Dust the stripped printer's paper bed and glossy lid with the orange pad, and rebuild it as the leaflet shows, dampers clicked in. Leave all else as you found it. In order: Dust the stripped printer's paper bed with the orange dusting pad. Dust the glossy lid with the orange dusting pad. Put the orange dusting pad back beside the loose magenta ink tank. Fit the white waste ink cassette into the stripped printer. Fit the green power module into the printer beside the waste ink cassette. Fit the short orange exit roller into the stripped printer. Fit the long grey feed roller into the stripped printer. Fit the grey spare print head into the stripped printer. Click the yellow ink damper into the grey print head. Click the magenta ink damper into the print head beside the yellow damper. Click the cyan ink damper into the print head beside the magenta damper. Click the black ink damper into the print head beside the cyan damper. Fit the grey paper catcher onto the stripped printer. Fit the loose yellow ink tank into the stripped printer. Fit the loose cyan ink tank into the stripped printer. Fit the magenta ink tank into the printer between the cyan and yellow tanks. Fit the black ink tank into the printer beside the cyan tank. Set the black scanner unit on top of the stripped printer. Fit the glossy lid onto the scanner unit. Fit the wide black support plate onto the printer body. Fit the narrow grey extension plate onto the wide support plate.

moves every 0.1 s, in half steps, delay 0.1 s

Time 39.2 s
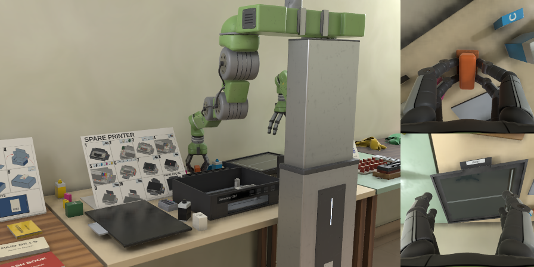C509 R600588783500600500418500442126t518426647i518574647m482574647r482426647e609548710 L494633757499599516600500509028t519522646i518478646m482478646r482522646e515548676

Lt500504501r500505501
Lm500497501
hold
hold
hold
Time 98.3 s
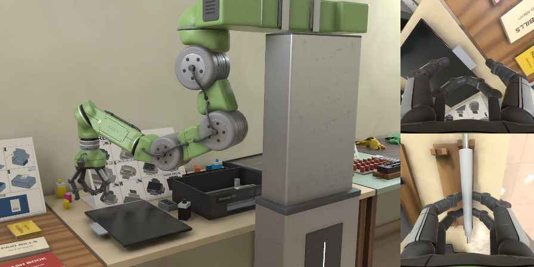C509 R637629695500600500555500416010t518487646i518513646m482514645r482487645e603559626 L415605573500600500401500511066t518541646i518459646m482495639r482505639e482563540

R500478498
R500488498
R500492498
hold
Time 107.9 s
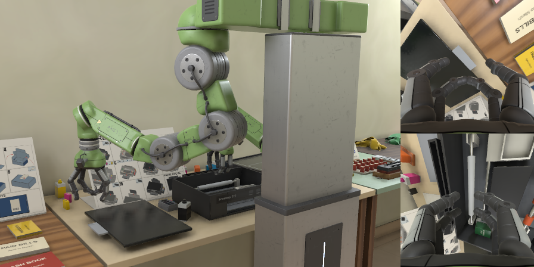C509 R516610676479593531553537424033t518475646i518524647m482524647r482475647e575571598 L415605573500600500401500511066t518541646i518459646m482495639r482505639e482563540

R453482468491498493500t500483500i500518500m500518500r500482500
R430486453487496491500t500483500i500518500m500518500r500482500
R415490442485496489500t500485500i500516500m500516500r500484500
R408494435483496488500
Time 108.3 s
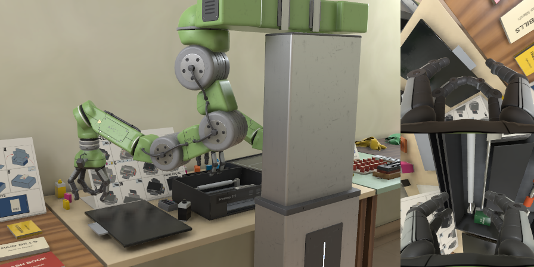C509 R505607669484596524556529422071t518456646i518543647m482543647r482457647e570568601 L415605573500600500401500511066t518541646i518459646m482495639r482505639e482563540

R406494433483496488500
R406498435483496488500
R407504437483496488500
R409516437483496490500
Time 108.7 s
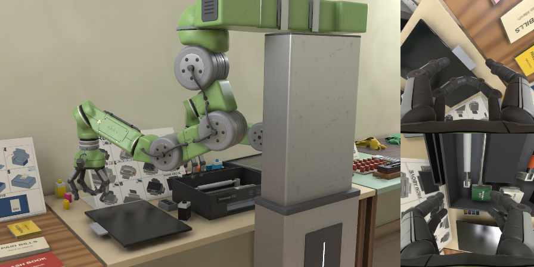C509 R483607654494599511560512421085t518449646i518550647m482550647r482449647e551561607 L415605573500600500401500511066t518541646i518459646m482495639r482505639e482563540

R413530440483496490500
R430544449485496493500
R453554468490498497500
R478552482494500499500
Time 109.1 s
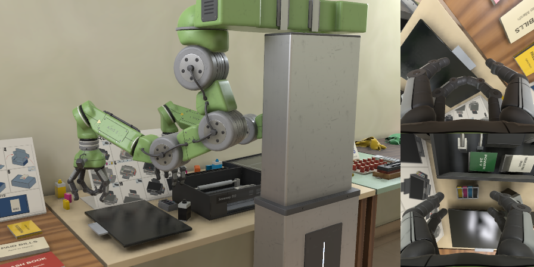C509 R469614644500600501562501422085t518449646i518550647m482551647r482449647e540558609 L415605573500600500401500511066t518541646i518459646m482495639r482505639e482563540

R493540493
R502524498
R504514500
R504506500
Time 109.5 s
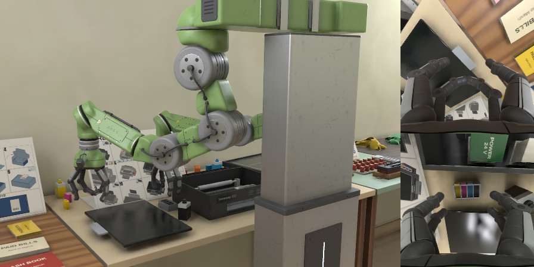C509 R467622643500600500562500422085t518449646i518550647m482551647r482449647e537559609 L415605573500600500401500511066t518541646i518459646m482495639r482505639e482563540

hold
hold
hold
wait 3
R504512500500498500500
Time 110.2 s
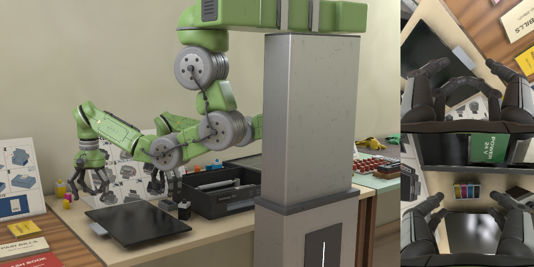C509 R467622643500600500562500422085t518449646i518550647m482551647r482449647e537560609 L415605573500600500401500511066t518541646i518459646m482495639r482505639e482563540

R506528503
R508548505502498500500
R510556505502498500500
R508548503
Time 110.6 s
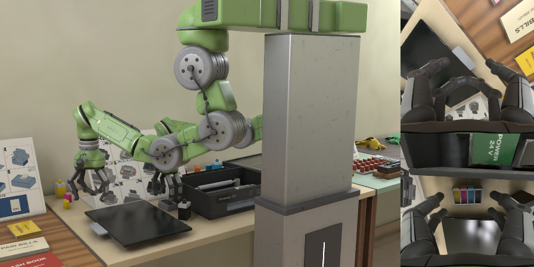C509 R468631644500600500563500423085t518449646i518550647m482551647r482449647e537562609 L415605573500600500401500511066t518541646i518459646m482495639r482505639e482563540

R504532502
R502518500
R502510498
hold
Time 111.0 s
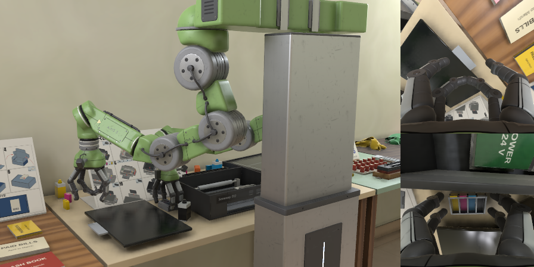C509 R468636644500600500564500423085t518449646i518550647m482551647r482449647e537563610 L415605573500600500401500511066t518541646i518459646m482495639r482505639e482563540

hold
R502498500
hold
Rt500506500i500498500m500498500r500502500
Rt500511500i500492500m500492500r500508500
Rt500512500i500488500m500489500r500511500
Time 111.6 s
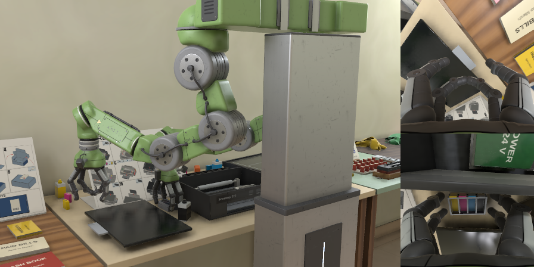C509 R468636644500600500564500423077t518455646i518548647m482548647r482452647e537564609 L415605573500600500401500511066t518541646i518459646m482495639r482505639e482563540

Rt500503500i500494500m500494500r500506500
Rt500502500i500493500m500493500r500507500
Rt500508499i500486498m500487498r500513498
Rt500514498i500479497m500480497r500521497
Rt500514498
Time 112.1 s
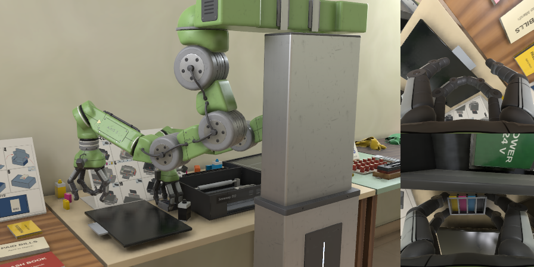C509 R468636644500600500564500423066t518459646i518541647m482541647r482459647e537564609 L415605573500600500401500511066t518541646i518459646m482495639r482505639e482563540

R502496500
R502488500
R504476500
R504464498
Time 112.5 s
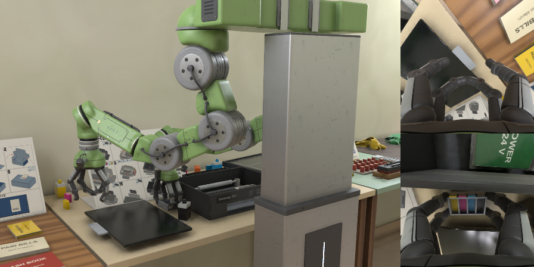C509 R468634644500600500564500423065t518460646i518541647m482540647r482460647e537563609 L415605573500600500401500511066t518541646i518459646m482495639r482505639e482563540

R504456498
R502462500
R502474500
R502486500498498500500
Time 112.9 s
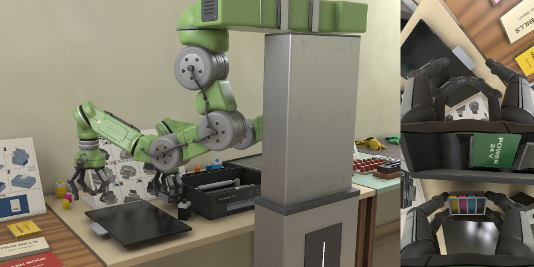C509 R468627644500600501564501423065t518460646i518541647m482540647r482460647e538562609 L415605573500600500401500511066t518541646i518459646m482495639r482505639e482563540

R502490500
hold
hold
R504498498
hold
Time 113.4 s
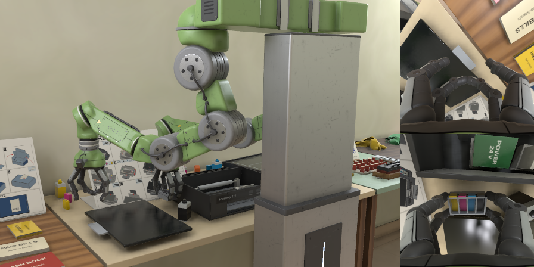C509 R468626644500600500564500423065t518460646i518541647m482540647r482460647e538561609 L415605573500600500401500511066t518541646i518459646m482495639r482505639e482563540

hold
hold
R502484500
R502468500
R508442501500504500500
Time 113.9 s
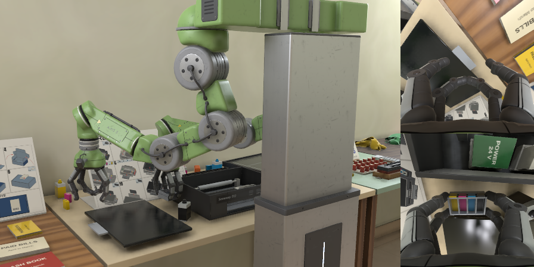C509 R468625644500600500564500423065t518460646i518541647m482540647r482460647e538561609 L415605573500600500401500511066t518541646i518459646m482495639r482505639e482563540

R518424502500508500500
R535422507500516500500
R557436513500524500500
R577462519500532498500
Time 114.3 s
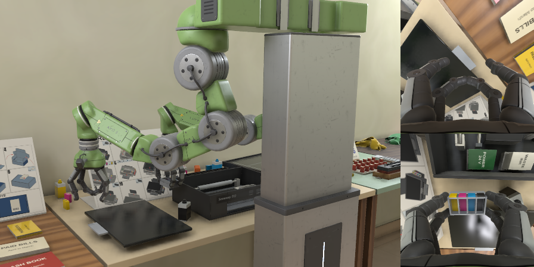C509 R473610645499600500558500419065t518460646i518541647m482540647r482460647e542558609 L415605573500600500401500511066t518541646i518459646m482495639r482505639e482562540

R587484520500538498500
R590498522498540498500
R590500522498542498500
R590500524500542498500
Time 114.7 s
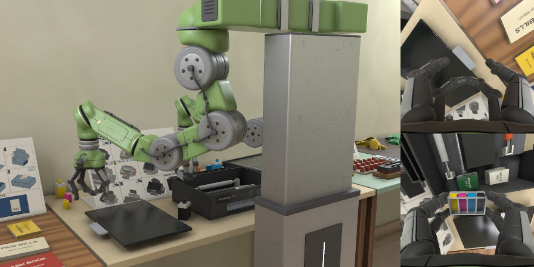C509 R487607648499600500539500408065t518460646i518541647m482540647r482460647e551560607 L415605573500600500401500511066t518541646i518459646m482495639r482505639e482562540

R590500522500542498500
R592500523500540498500
R592502523500540498500
R588510522500540498500
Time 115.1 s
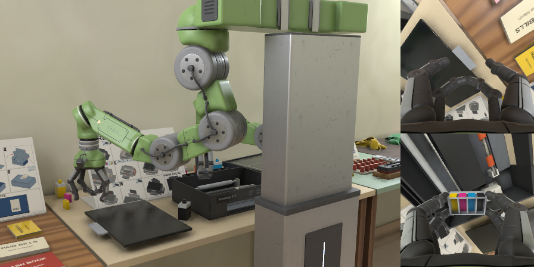C509 R507607654500600500507500400065t518460646i518541647m482540647r482460647e565564604 L415605573500600500401500511066t518541646i518459646m482495639r482505639e482562540

R581520519498538498500
R561540514498526498500
R537556509500516498500
R516568503
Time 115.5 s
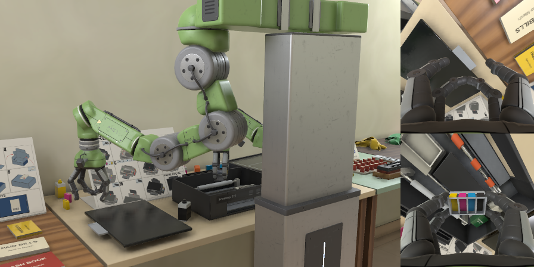C509 R521613657500600499485499401065t518460646i518541647m482540647r482460647e571569601 L415605573500600500401500511066t518541646i518459646m482495639r482505639e482563540

R506564501
R502550498
R500532498
R502516498
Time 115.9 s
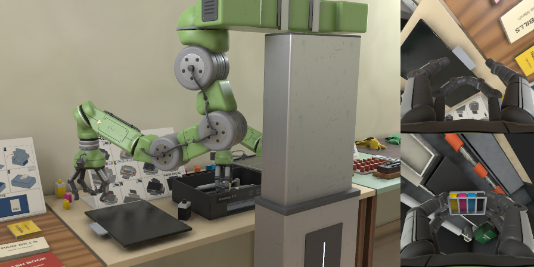C509 R522624658501600500483500401065t518460646i518541647m482540647r482460647e572573600 L415605573500600500401500511066t518541646i518459646m482495639r482505639e482563540

R502508498
hold
hold
hold
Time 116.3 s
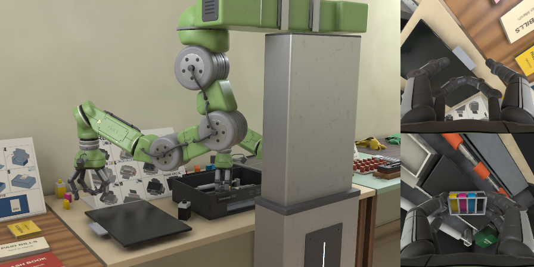C509 R522626658501600500483500401065t518460646i518541647m482540647r482460647e572574600 L415605573500600500401500511066t518541646i518459646m482495639r482505639e482563540

Rt500507499i500490499m500491499r500510499
Rt500499500i500499500m500499500r500500501
Ri500501500m500501500r500499500
Rt500499500i500501500m500501500r500499500
R502502500t500498500i500502500m500502500r500498500
Rt500498500i500503500m500503500r500498500
Rt500492500i500508500m500508500r500492500
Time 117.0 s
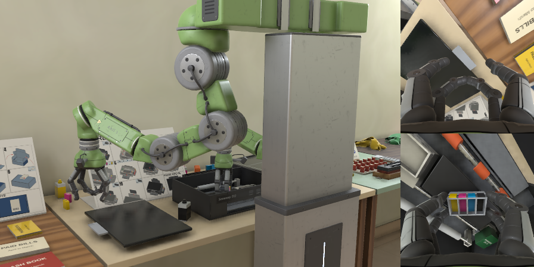C509 R522627658501600500483500401070t518457646i518543647m482543647r482457647e572574600 L415605573500600500401500511066t518541646i518459646m482495639r482505639e482563540

hold
R502498498
Ri500504500
Ri500504500
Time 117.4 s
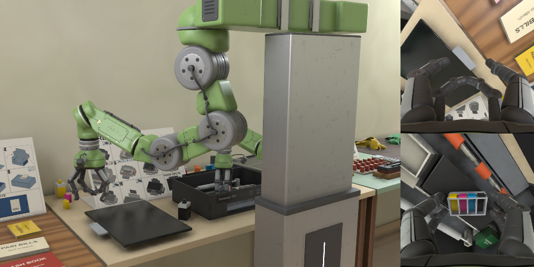C509 R522626658501600500483500401082t518450646i518548647m482550647r482450647e572574600 L415605573500600500401500511066t518541646i518459646m482495639r482505639e482563540

Ri500505500
hold
Ri500506500
hold
Ri500506499
Ri500507499
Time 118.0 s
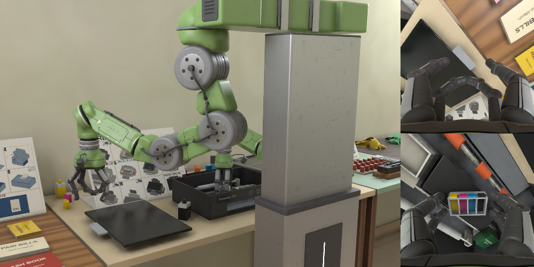C509 R522626658501600500483500401083t518450646i518548647m482550647r482450647e572574600 L415605573500600500401500511066t518541646i518459646m482495639r482505639e482563540

R502492496
R500480496500502500500e500486500
R500470498500508500500i500507499
R500466498500518500500
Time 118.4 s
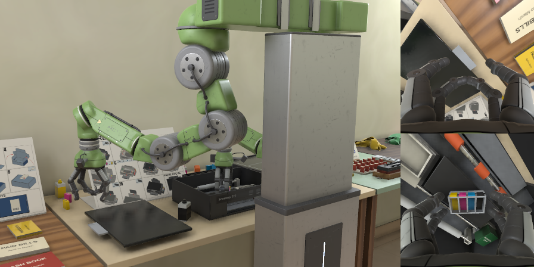C509 R522624658501600500483500402087t518450646i518552646m482550647r482450647e572573600 L415605573500600500401500511066t518541646i518459646m482495639r482505639e482562540

R502472500500526500500i500498500
R502480500500534500500i500496501
R502490500500540500500
R502494500500542500500
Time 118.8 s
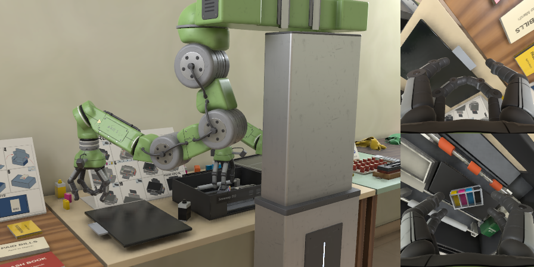C509 R522619658501600500460500408086t518450646i518552647m482550647r482450647e572571600 L415605573500600500401500511066t518541646i518459646m482495639r482505639e482562540

R502492500502540500500
R502492498500540500500
R502492498500540502500
R502492500500540500500
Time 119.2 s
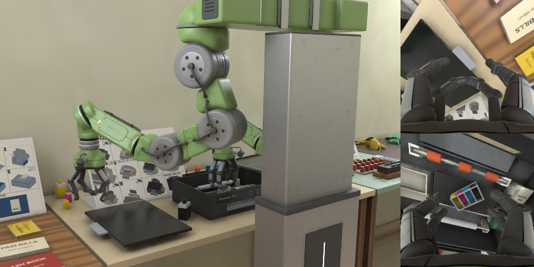C509 R522618657501600500438500421085t518450646i518551647m482550647r482450647e571572601 L415605573500600500401500511066t518541646i518459646m482495639r482505639e482562540

R502492500500540500500
R500492500500540500500
R502494498500540500500
R502494498500540500500
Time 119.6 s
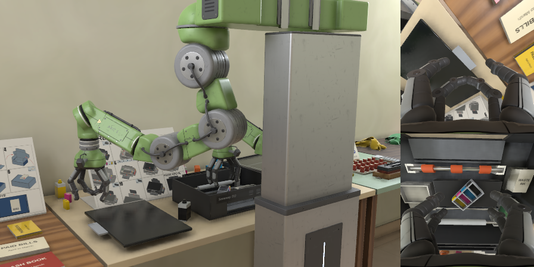C509 R522616658500600500416500445085t518450646i518551647m482550647r482450647e571573601 L415605573500600500401500511066t518541646i518459646m482495639r482505639e482562540

R502492498500540500500
R502492500502542502500
R502492500502542502500
R502494498500540500500
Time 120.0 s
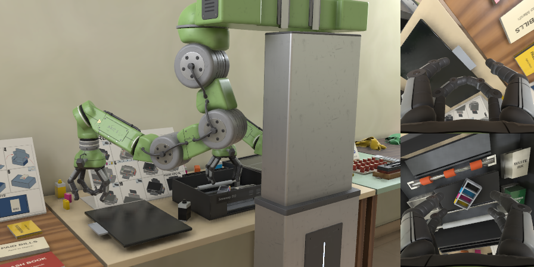C509 R522615658500600501404500472085t518450646i518551647m482550647r482450647e571574601 L415605573500600500401500511066t518541646i518459646m482495639r482505639e482562540

R502492498500540500500
R502492498500540500500
R502492500500538500500
R500492500500536500500
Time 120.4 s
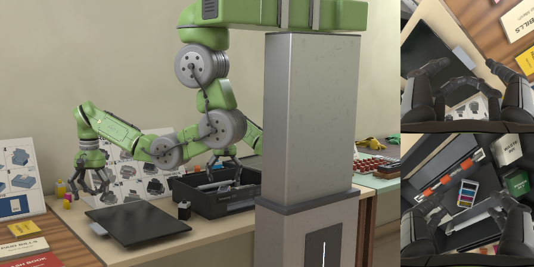C509 R522614658500600501400500500085t518450646i518551647m482550647r482450647e571574602 L415605573500600500401500511066t518541646i518459646m482495639r482505639e482562540

R500494500500530502500
R502496498500522502500
R502498498500512500500
R502498498500506500500
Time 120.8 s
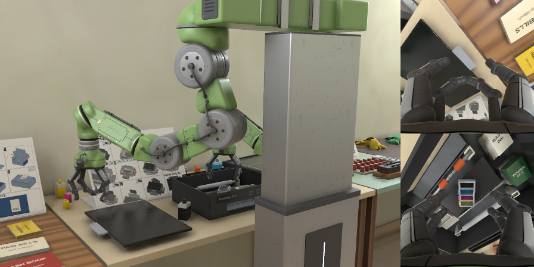C509 R522613658500600501401500516085t518450646i518551647m482550647r482450647e570575602 L415605573500600500401500511066t518541646i518459646m482495639r482505639e482562540

hold
hold
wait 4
R502512498t500505500i500495500m500494500r500505500
R502528498t500511500i500489500m500489500r500510500
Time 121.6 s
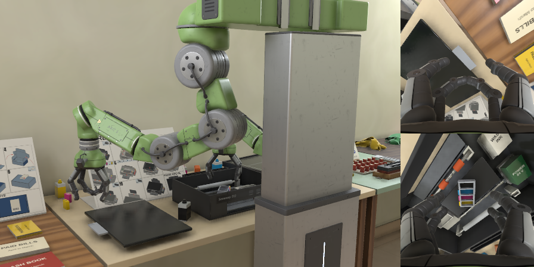C509 R522613658500600501402499517085t518450646i518551647m482550647r482450647e570575602 L415605573500600500401500511066t518541646i518459646m482495639r482505639e482562540

R502546498t500511500i500489500m500489500r500511500
R500556498500500500500i500495500m500495500r500504500
R500550496t500499500m500499500
R502534498500500500500t500503500i500493499m500493499r500507499
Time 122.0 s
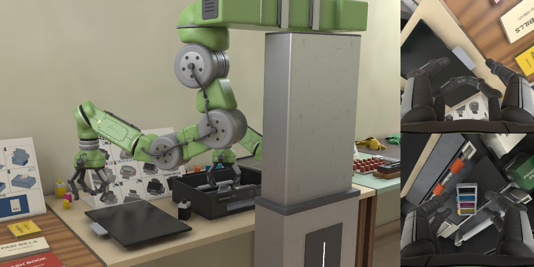C509 R522623657500600500402500517064t518461646i518541647m482540647r482459647e571578601 L415605573500600500401500511066t518541646i518459646m482495639r482505639e482562540

R502518498t500502500i500498500m500498500r500502500
R502510498500500500500t500504500i500495500m500495500r500505500
Rt500500501i500501500m500502500r500499500
Rt500499500
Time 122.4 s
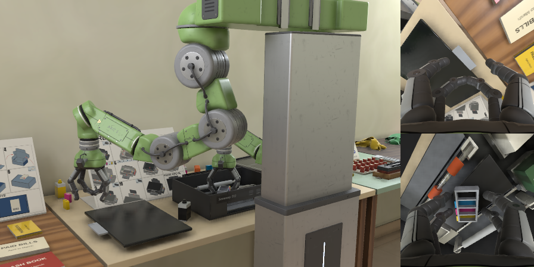C509 R522627657500600500402500517058t518463646i518537647m482536646r482463647e572580600 L415605573500600500401500511066t518541646i518459646m482495639r482505639e482562540

Rm500502500r500499500
hold
Rt500503500i500497500m500497500r500503500
Rt500509500i500491500m500492500r500508500
Rt500512500i500488500m500488500r500512500
Rt500505500i500496500m500496500r500504500
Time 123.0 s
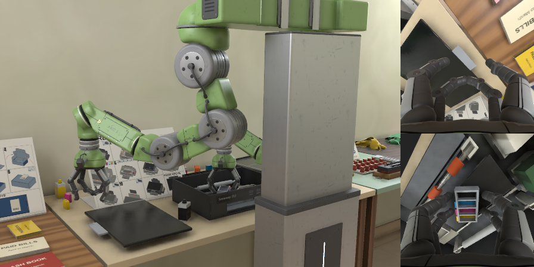C509 R522627657500600500402500517045t518470647i518531647m482531646r482469647e572580600 L415605573500600500401500511066t518541646i518459646m482495639r482505639e482562540

Rt500504499i500493499m500493499r500508499
Rt500509497i500486496m500486496r500514496
Rt500514496i500479494m500479494r500521494
hold
R502496500m500482495
R502488500i500482495
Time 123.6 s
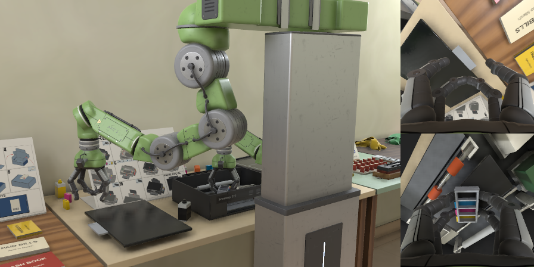C509 R522627657500600500401500517039t518473646i518527646m482527646r482473646e572580600 L415605573500600500401500511066t518541646i518459646m482495639r482505639e482562540

R502478500
R502464500
R500456498
R500462498
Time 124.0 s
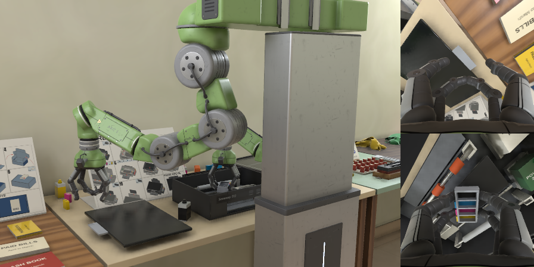C509 R522622657500600500402500517039t518473646i518527646m482527646r482473646e571579601 L415605573500600500401500511066t518541646i518459646m482495639r482505639e482562540

R502474498
R502484500
R502492500
hold
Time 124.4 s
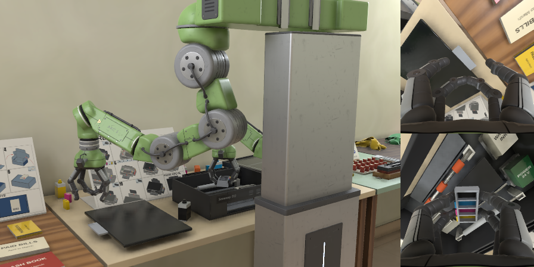C509 R522617657500600500402500517039t518473646i518527646m482527646r482473646e570577602 L415605573500600500401500511066t518541646i518459646m482495639r482505639e482562540

R502498498
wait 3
R508498503500504500500
R513498509500510500500
R526500518500518500500
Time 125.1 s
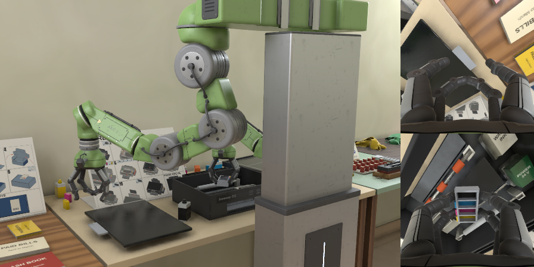C509 R523617657500600500402500518039t518473646i518527646m482527646r482473646e571576602 L415605573500600500401500511066t518541646i518459646m482495639r482505639e482562540

R536500523500526500500
R545498530500534502500
R547498532500538500500
R549498535500538500500
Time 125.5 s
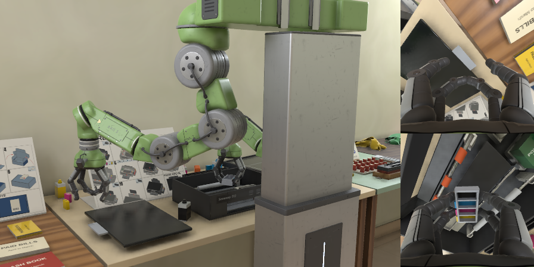C509 R529617662500600499406500535039t518473646i518527646m482527646r482473646e572577603 L415605573500600500401500511066t518541646i518459646m482495639r482505639e482562540

R549500533500538500500
R549500533502538500500
R549502533502538498500
R549506535500538498500
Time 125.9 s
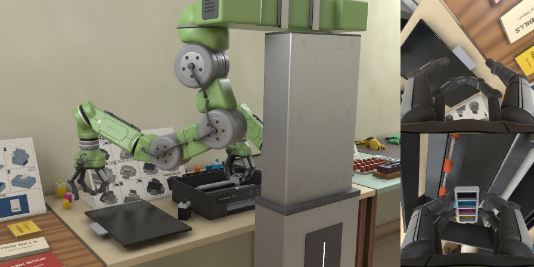C509 R540617670499600500421500561039t518473646i518527646m482527646r482473646e574578605 L415605573500600500401500511066t518541646i518459646m482495639r482505639e482562540

R547512532500536500500
R540520526500530500500
R530524521500524500500
R519522512500516500500
